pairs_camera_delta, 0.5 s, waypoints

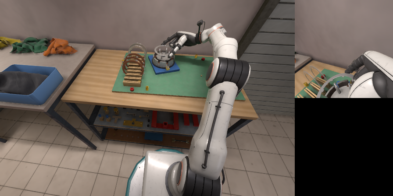R 132 -335 802, -79 51 34, -23 -77 60, 90, tips 21 -9 177, 22 140 178, 9 64 89, -14 61 80, -31 59 72. Base. Head 5 52. Camera 1313, 0 -62 -78

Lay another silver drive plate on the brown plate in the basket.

position x=+2 y=+16 z=+22 rotation rx=-0.5 ry=-1.7 rz=+1.4 grip=-15 thumb thumb_x=+0 thumb_y=+15 thumb_z=+3 index index_x=+0 index_y=-15 index_z=+3 middle middle_x=+0 middle_y=+0 middle_z=+0 ring ring_x=+0 ring_y=+0 ring_z=+0 little little_x=+1 little_y=+0 little_z=+0 | base forward=+0 left=+0 turn_left=+0.0
